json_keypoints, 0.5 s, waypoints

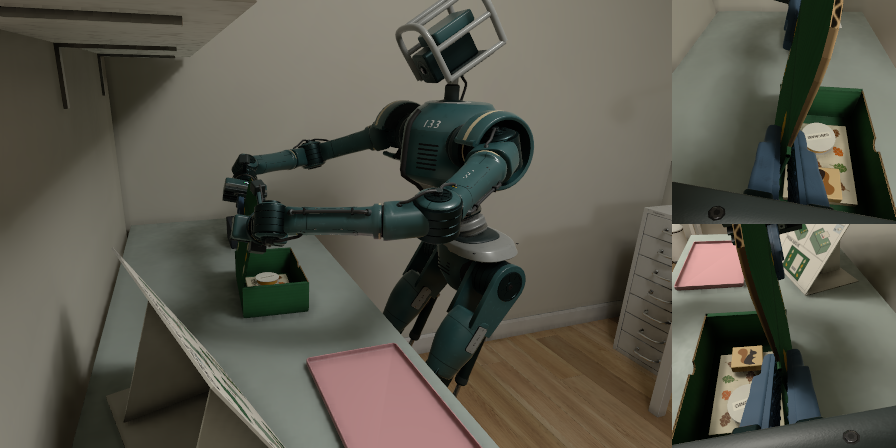R 568 -77 183, 19 88 -44, 97 -9 23, 7. L 583 81 180, 1 -89 -46, -97 10 -22, 8. Base. Camera 769 1066 532, -35 -89 -30, -93 36 2
{"right": {"points": [545.7, -182.4, 236.2, 554.8, -76.0, 179.7, 581.4, -78.5, 185.9]}, "left": {"points": [582.4, 187.3, 234.6, 569.9, 82.1, 176.7, 596.9, 79.2, 182.7]}, "base": [0.0, 0.0, 0.000]}

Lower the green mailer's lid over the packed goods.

{"right": {"points": [527.2, -179.6, 230.9, 546.8, -74.3, 175.8, 565.6, -76.2, 182.6]}, "left": {"points": [566.1, 190.5, 226.0, 551.1, 85.3, 165.0, 598.1, 81.1, 181.0]}, "base": [-0.2, 0.0, 0.000]}
